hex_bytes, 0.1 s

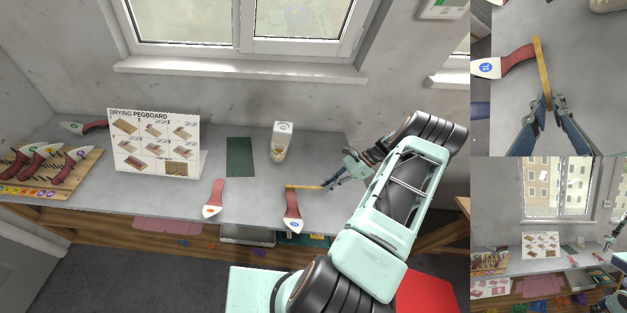R 397 718 454, -57 82 -12, 10 21 97, 13. Base. Head 6 49. Camera 763, 0 75 66, 100 0 0

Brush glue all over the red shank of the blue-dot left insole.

8097457E57197FD75BEED800800800800800
